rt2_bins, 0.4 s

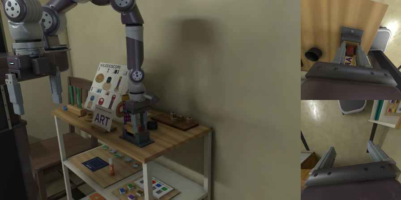R 344 -65 290, 0 0 -100, 0 100 0, 94. L 310 369 65, 0 0 -100, -23 -97 0, 32. Base. Camera 938 -407 459, -57 78 -27, 81 58 -5

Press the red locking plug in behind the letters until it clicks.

0 128 128 128 128 128 128 0 128 128 131 129 127 128 153 128 128 128
